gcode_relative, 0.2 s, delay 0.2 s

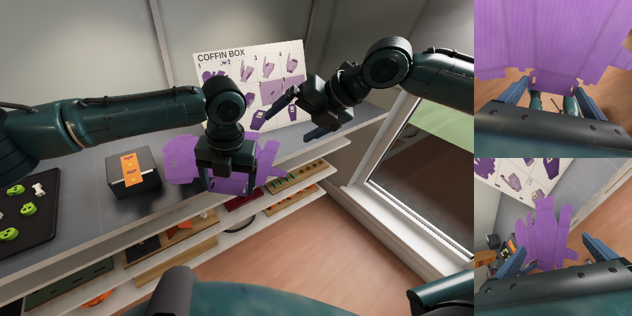R 469 -240 1032, 46 40 -79, -21 -82 -54, 110. L 401 -74 945, 1 -1 -100, -42 -91 1, 92. Base. Head -14 43. Camera 110 -20 1307, 71 -18 -68, -25 -97 0

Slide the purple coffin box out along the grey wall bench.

T2 G91 G1 X0.0 Y-0.1 Z-26.4 A0.0 B0.0 C0.0 S88.9
